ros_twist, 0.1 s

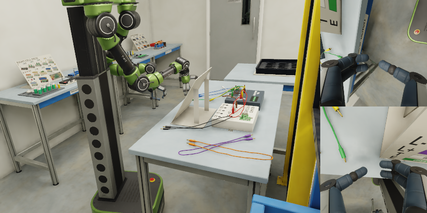R 446 216 933, 12 -12 -99, -2 -99 11, 25, tips 0 -22 130, 12 20 131, -12 20 130. L 257 221 901, 54 0 -84, -84 0 -54, 20, tips 0 19 130, 12 -18 131, -12 -18 131. Base. Camera 629 -1438 1505, -21 91 -36, 98 20 -7

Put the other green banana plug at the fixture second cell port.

right_twist: {linear: {x: 0.084, y: 0.177, z: -0.043}, angular: {x: 0.19, y: 0.36, z: -0.37}}
right_gripper: {position: 0.025}
right_thumb: {thumb_x: 0.000, thumb_y: 0.000, thumb_z: 0.000}
right_index: {index_x: 0.000, index_y: 0.000, index_z: 0.000}
right_middle: {middle_x: 0.000, middle_y: 0.000, middle_z: 0.000}
left_twist: {linear: {x: 0.000, y: 0.000, z: 0.000}, angular: {x: 0.00, y: 0.00, z: 0.00}}
left_gripper: {position: 0.020}
left_thumb: {thumb_x: 0.000, thumb_y: 0.000, thumb_z: 0.000}
left_index: {index_x: 0.000, index_y: 0.000, index_z: 0.000}
left_middle: {middle_x: 0.000, middle_y: 0.000, middle_z: 0.000}
cmd_vel: {linear: {x: 0.000, y: 0.000}, angular: {z: 0.00}}
